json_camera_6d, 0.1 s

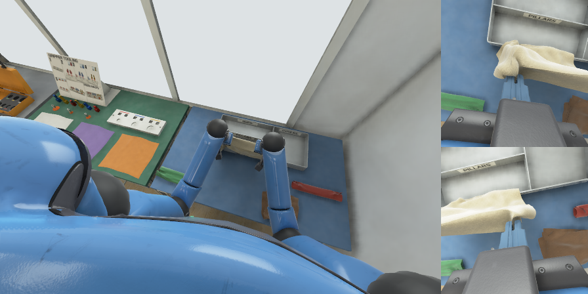R 202 24 789, 11 17 98, 96 25 -15, 3. L 14 -26 817, 11 17 98, 96 25 -15, 3. Base. Camera 932, 0 -51 -86
{"right": {"position": [0.202, 0.024, 0.789], "rotation": [0.273, -0.952, 0.136, 0.956, 0.253, -0.149], "gripper": 0.003}, "left": {"position": [0.014, -0.026, 0.817], "rotation": [0.271, -0.953, 0.135, 0.957, 0.251, -0.149], "gripper": 0.003}, "base": [0.000, 0.000, 0.000]}

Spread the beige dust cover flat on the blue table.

{"right": {"position": [0.197, 0.052, 0.795], "rotation": [0.282, -0.936, 0.208, 0.956, 0.256, -0.145], "gripper": 0.000}, "left": {"position": [0.007, 0.002, 0.824], "rotation": [0.277, -0.939, 0.206, 0.957, 0.249, -0.152], "gripper": 0.001}, "base": [0.000, 0.000, 0.000]}
